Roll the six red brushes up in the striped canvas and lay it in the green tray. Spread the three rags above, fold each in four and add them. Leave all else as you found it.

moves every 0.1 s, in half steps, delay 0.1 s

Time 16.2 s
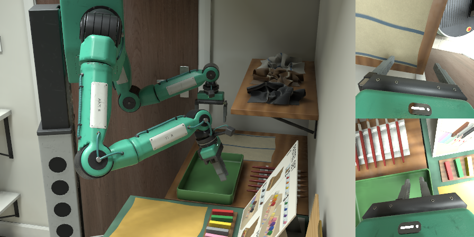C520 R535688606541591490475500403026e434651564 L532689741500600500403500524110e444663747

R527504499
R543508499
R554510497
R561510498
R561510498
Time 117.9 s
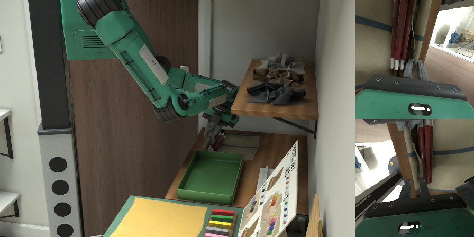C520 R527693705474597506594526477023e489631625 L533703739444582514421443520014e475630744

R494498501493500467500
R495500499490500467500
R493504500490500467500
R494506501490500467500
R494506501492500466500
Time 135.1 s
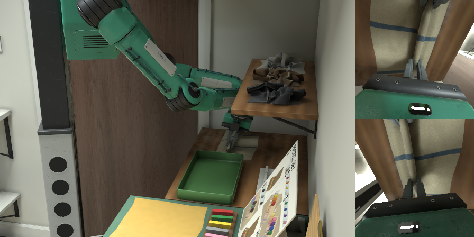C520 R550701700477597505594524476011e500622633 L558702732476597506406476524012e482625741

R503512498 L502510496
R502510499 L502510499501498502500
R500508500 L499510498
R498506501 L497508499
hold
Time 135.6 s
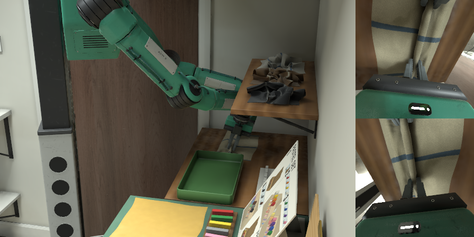C520 R551704699475597506594525476011e501621635 L559705732474596506406474523012e486622740

R496504500
hold
hold
hold
hold
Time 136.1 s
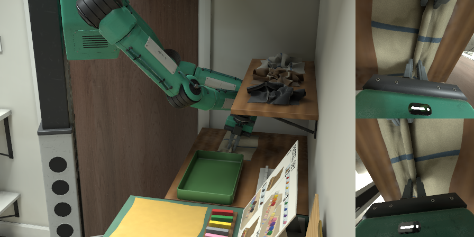C520 R551704700475597506594526477011e501621635 L559705732474596506406474523012e486622740

hold
hold
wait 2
R497502499500500500510 L499500498500500500510
R499500498
R499500498 L499498498
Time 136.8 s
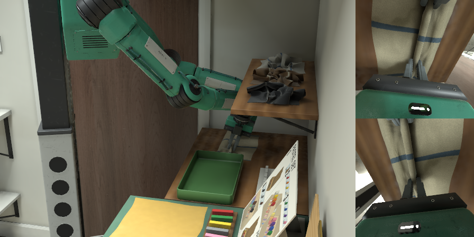C520 R551704700475597506594526477021e501621635 L560705732474596506407474524023e487621740

hold
hold
hold
hold
hold
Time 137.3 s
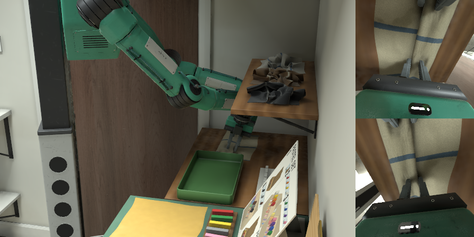C520 R551704700475597506594526477021e501621635 L560705732474596506406474523022e486622740

R499486498499500494500 L500488500498500492500
R499474498497500486500 L500476500497500486500
R499470498496500484500 L497468499496500484500
R500472500496500484500 L497470499496500484500
R502482499 L497482499
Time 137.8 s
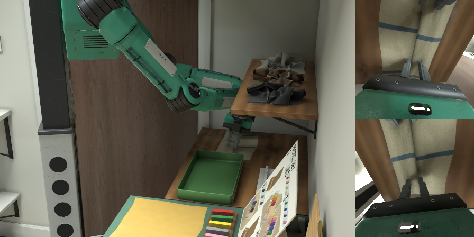C520 R552700699484599504596517476021e500623629 L560700732483599504404483524022e478628743

hold
R499498498 L500498500
hold
hold
hold
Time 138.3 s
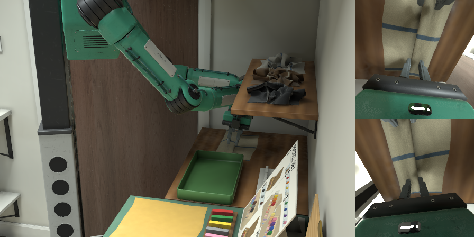C520 R552698699486599503596514476021e500623629 L560699732486599503404486524022e477629743

hold
hold
R497498499499500494540 L497498499499500494540
R494496501497500486540 L495496499497500486540
R489494501494498478540 L489494501494500478540
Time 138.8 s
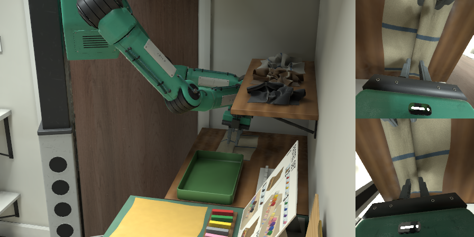C520 R552698699489599502596511476042e499624627 L560699732489599503404488524045e474631744

R489492501493500472522 L488492502493500472519e439534507
R488492502492500470500 L486492503492500470500
R488492500492500470500 L488492502492500470500
R489492501492500470500 L490492503492498470500
R489492504493500472500 L489492501493500472500
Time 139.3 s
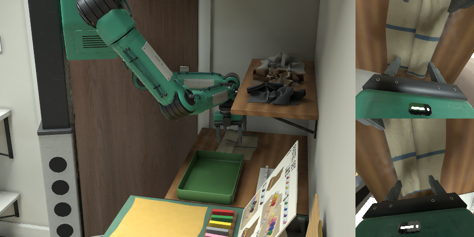C520 R549697700515599496596485476075e494628622 L557697732514599496404515524075e456639747

R490492503493500476500e496504493 L489492501493500476500
R493492500496500481500 L491494500495500482500
L496496500499500489500
hold
L499498498500500500500
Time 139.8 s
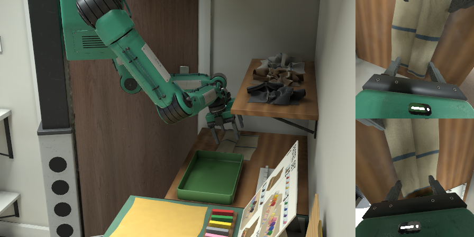C520 R547695700530595492592469477075e493629620 L556696733530595492408531523075e447642748

hold
hold
hold
hold
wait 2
R497502499501500506511 L497502499501500506511
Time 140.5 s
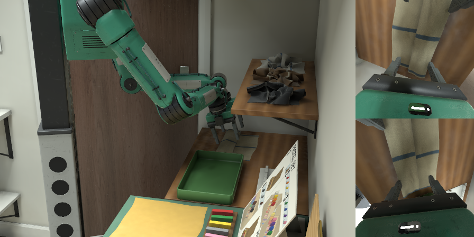C520 R547695700530595493592469477075e493629621 L556696733530595492408531523075e447642748

R496508500502500512500 L496506500503500514500
R494512501505500520500 L496512500505500520500
R494516501508500526500 L494516501508500526500
R493518500508500526500 L493518500508500526500
R493520500507500524500 L495518499507500524500
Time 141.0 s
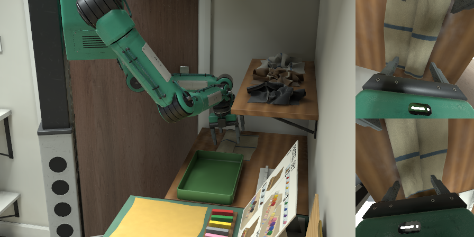C520 R546699701512599497596488476086e494628623 L555700733512599497404512524086e456639747

R496524500504500519500 L495522499504500519500
R497526499502500512500 L497524499502500512500
R499522498502500508500 L498522501502500508500
R499516498503500505500 L500514500503500505500
R497508499 L499508498
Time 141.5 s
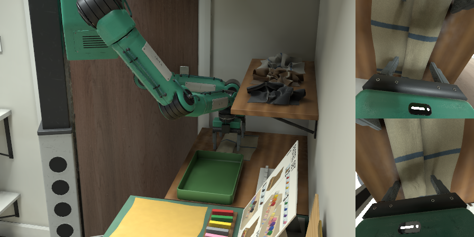C520 R546706701500600500597500476086e494627627 L555706733500600500403500524086e463637746

hold
hold
hold
hold
R499498498500500500497 L497498499500500500497
hold
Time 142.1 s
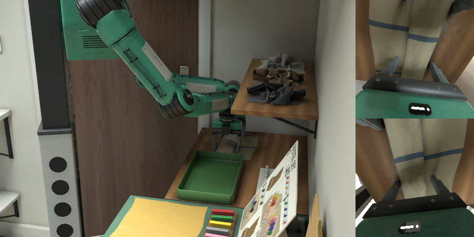C520 R546706701500600500597500476085e494627627 L555707733500600500403500524086e464636746

R499498498500500500497 L497498499500500500497
L499498498500500500497
R498498501500500500497
L499496498500500500497
R497498499500500500497
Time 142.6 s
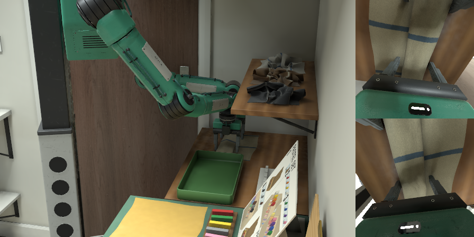C520 R546706701500600500597500476077e494627627 L555707733500600500403500524077e464636746

L497498499500500500497
R499498498500500500497
L498498501500500500497
R497498499499500498497
R497498499 L498498501500500500497
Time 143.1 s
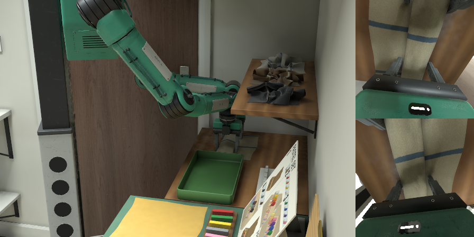C520 R546706701500600500597500476068e494627627 L555707733499600500403499524071e464636746

R497498499500500500497
L499498498499500498497
R499498498500500500497
L497498499500500500497
R497498499500500500497
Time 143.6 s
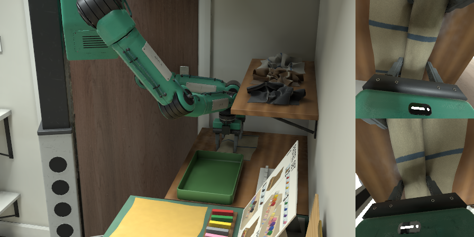C520 R546706701500600499597500476062e494627627 L555707733500600499403500524062e464636746

R497498499 L499498498500500500497
R497498499500500500497
L499498498500500500497
R497498499500500500497 L497498499
L497496499502500499497
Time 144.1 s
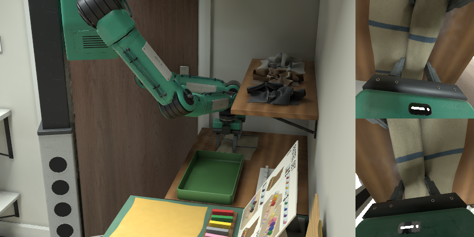C520 R546706701500600499597500476053e494627627 L555707733499600500403500524056e464636746

R499498498500500500497
L497498499500500500497
R500498500502500499497
R498498501 L500498500500500500497
R497498499500500500497
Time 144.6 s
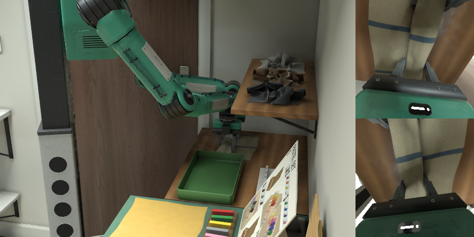C520 R546706701500600500597500476048e494627627 L554707733500600500403500524048e464636746

L497498499500500500497
R497498499500500500497 L497498499
R497498499 L497498499500500500497
hold
hold
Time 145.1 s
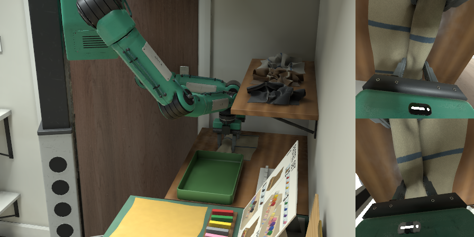C520 R546706701500600500597500476046e494627627 L554706733499600500403499524047e464636746

R497498499500500500497 L499500498499500498497
hold
R499498498500500500497 L498498501500500500497
hold
R499498498500500500497 L497498499500500500497
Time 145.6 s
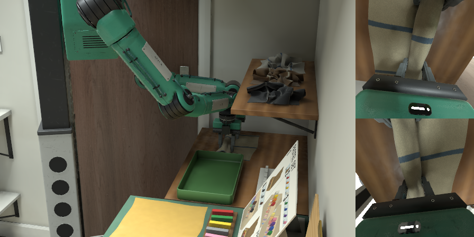C520 R546706701500600500597500476038e494627627 L555707733500600500403500524038e464636746

hold
R497498499499500498497 L497498499500500500497
hold
R497498499502500503497 L500498500501500502497
R497498499502500508500 L497496499503500505500
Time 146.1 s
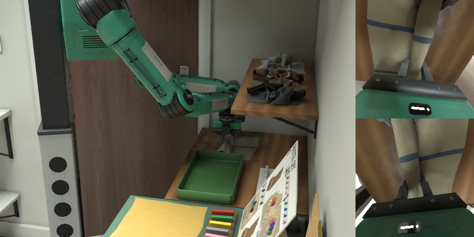C520 R546706701500600499597500476030e494627627 L554707733499600500403499524030e464636746

R496496500501500511497 L497496499504500511497
R494494501503500514500 L495496499504500516500
R496494500504500516500 L494494501504500516500
R496496500503500510500 L494494501503500510500
hold
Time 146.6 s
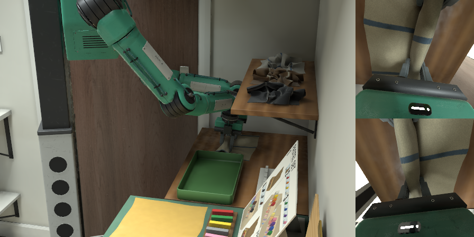C520 R545705701488599502596512476027e496626629 L554706733488599503404488524027e470633745

hold
hold
hold
hold
R497498499502500503497 L497498499502500503497
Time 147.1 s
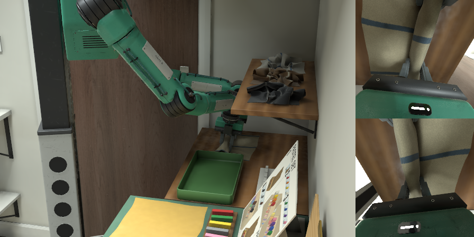C520 R545705701488599502596512476027e496626629 L554706733488599503404487524027e470633745

R496496500502500508500 L496496500502500508500
R493496500502500512497 L494496501502500512497
R491496500503500514500 L491496500503500514500
R491494500504500516500 L491496500504500516497
R491494500505500518500 L491494500504500516500
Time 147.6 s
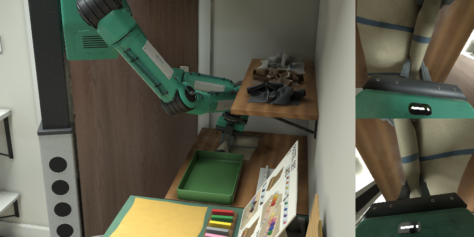C520 R544705701479598505595521476024e497625631 L552705734478597506405478524024e475630743

R491494500505500518500 L491494500504498516496
R491494500505500518500 L489496501504498516509
R489492501505500518500 L492496502504500516500
R491494500502500512500 L492496502503500514500
hold
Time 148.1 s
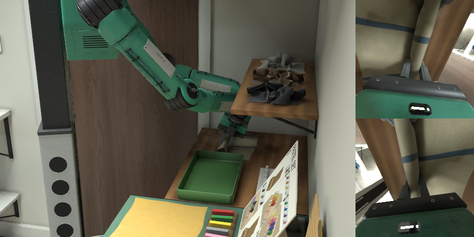C520 R542704702464593509590538478022e499623635 L551705734464593509410463523023e483624741

R497498499501500502500
hold
L497496499
hold
L497498499
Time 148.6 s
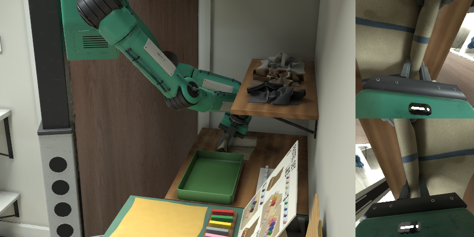C520 R542704702462592509589539478022e499622635 L550705734462592509410461522023e483624741

R496498500500500504500 L496498500500500504500
R491496500503500510500 L491496500503500510500
R491494500503500514500 L491494500503500514500
R491494500504500516500 L491496500504500516500
R489494501504500516500 L492494502504500516500
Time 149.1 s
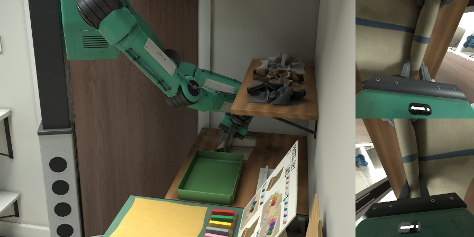C520 R541703702455589511586546478022e501620639 L549704734455589511414454522023e489619739

R488496500504500516500 L489494501504500516500
R491494500503500510500 L489492501504500511500
hold
hold
hold
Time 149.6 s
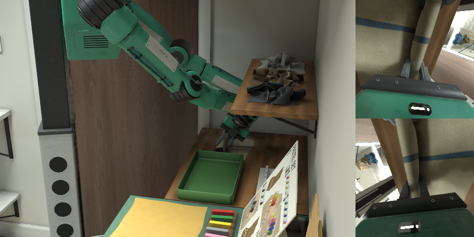C520 R540703702447584513581554480022e502618642 L549704735447584513419445520023e497610736

hold
hold
hold
hold
R501496497499500498514 L497494499498500497513
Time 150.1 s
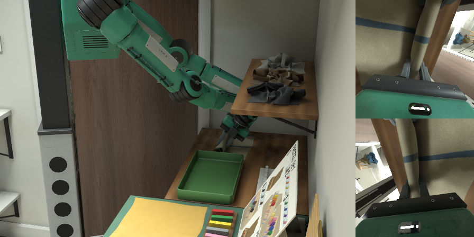C520 R540703702447584513581554480022e502618642 L548704735447584513419445520023e497610736

R505494497500500496500 L503492498499500494500
R511492496498500492500 L507492496498500492500
R515496494498500488500 L512494493498500488500
R518496492496500484500 L515494494496500484500
R518498492496500481500 L516494496496500481500
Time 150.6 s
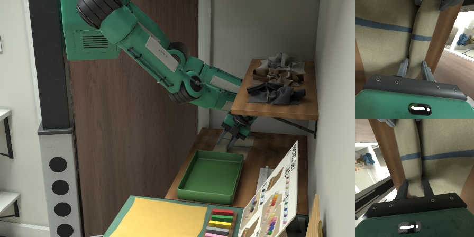C520 R543702701453588512585548479036e502619639 L552703734454588512415452521036e492616738

R518496495495500480500 L516496496495500480500
R517496493495500480500 L516496496495500480500
R518494495495500480500 L515494494494500481500
R515494494494500481500 L516492496494500481500
R511490496494500481500 L511490496496500481500
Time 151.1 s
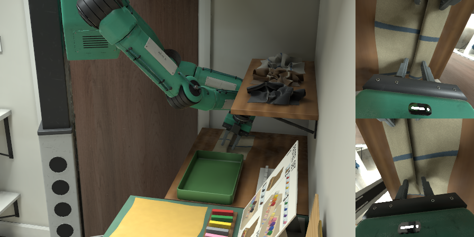C520 R548702700470595508592531477036e500622633 L557703733470595507408469523036e484624741

R508486498496500481500 L505486497496500481500
R503482498496500481500 L502484499495500480500
R501482497496500481500 L500482500494500481500
R499480498495500482500 L500480500495500482500
R499482498495500482500 L497480499496500484500
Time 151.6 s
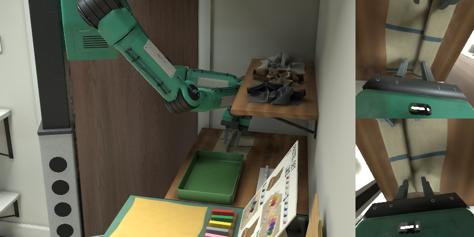C520 R550698700487599504596514476036e499624627 L558699732487599503404487524036e474631744

R499484498497500486500 L497484499497500486500
R497488499499500489500 L497488499499498489500
R497492499499500494500 L497492499499498494500
hold
hold
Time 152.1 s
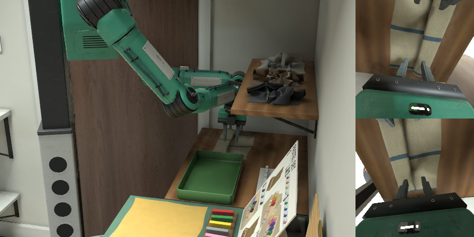C520 R550695700497600501597503476036e498625624 L558696732497600501403497523036e468634746

hold
R496498500497500490539 L496500500497502490539
R489500501495500480500 L489500501495500480500
R485500502493500476500 L486500503495500475500
R488498502493500476500 L488498502495500475500
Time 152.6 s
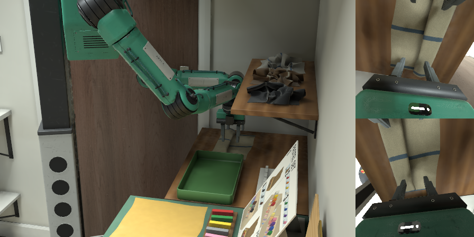C520 R549696700506600499597494476070e495627622 L557696732506600499403506524073e461638748

R489500501494500473500 L488500502493500476500
R491502500493500476500 L489502501493500476500
R493500500497500486500 L494500501496500484500
hold
hold
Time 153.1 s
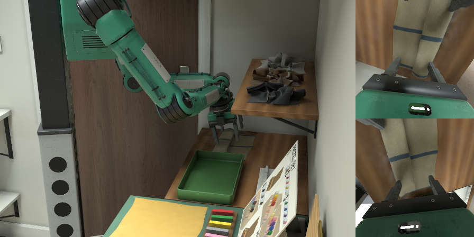C520 R547695700523597494594476477075e493629621 L555696733524597494406524523075e451641750

hold
hold
hold
hold
hold
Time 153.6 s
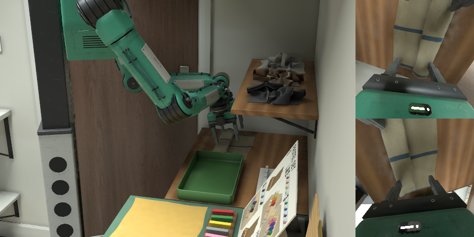C520 R547696700523597494594476477075e493629621 L555697733523597494406524523075e451641750

L497498499
hold
R497498499500500500460 L497498499500500500460
R492500502501500502460 L491500500501500502460
R485500506501500506460 L484502500501500506460
R475502509501500511467 L475504500504500511463
R470504512503500514500e500498509 L469504502503500514500
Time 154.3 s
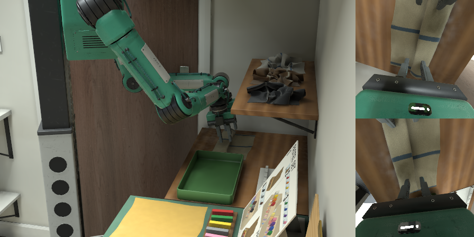C520 R544696702519598495595480476013e492629622 L552697733519598495405520523013e450641750

R468508513503500514500 L466506501503500514500
R473508513503500514500 L469508502503500514500
R482510508504500511500 L479510500504500511500
R490510503502500508500 L491510500502500508500
R497512499503500505500 L496512498501500506500
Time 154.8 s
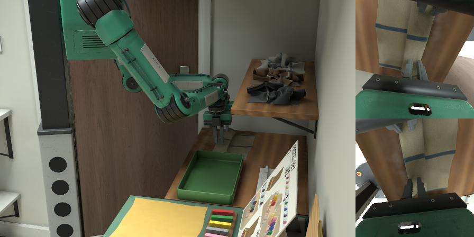C520 R539699704508600498597492476013e492629624 L546700734508600498403508524013e450641750

R499510498502500503500 L497510499500500504500
R498508497500500504500 L499508498502500503500
R497504499 L500504500
hold
L498502501
